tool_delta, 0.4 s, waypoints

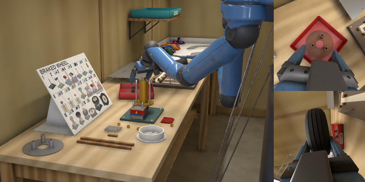R 263 394 1937, -99 0 16, 0 100 0, 68. L 12 458 1827, -28 84 46, 86 0 52, 92. Camera 556, 0 28 96, 100 1 0

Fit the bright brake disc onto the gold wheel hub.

R499497500503500500490 L525467417511500482500
